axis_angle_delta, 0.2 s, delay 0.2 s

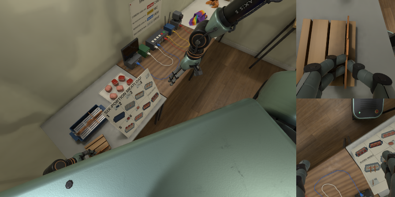R 401 -327 391, 0 0 -100, 0 100 0, 126, tips 0 -75 146, 12 74 147, -12 74 147. L 249 295 41, 14 -42 -90, -95 -32 0, 0, tips 0 9 145, 12 -6 147, -12 -6 146. Base. Camera 112 -22 877, 43 -16 -89, -35 -94 0

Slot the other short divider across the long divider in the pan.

right position: 0.0 0.0 0.0; rotation: 0.07 -1.00 0.06 0.1
left position: 0.3 0.1 2.4; rotation: 0.14 -0.02 0.99 1.6; thumb: 0.0 -2.5 -1.6; index: 0.0 2.2 -1.2; middle: 0.0 1.9 -1.1
base: 0.0 0.0 0.0
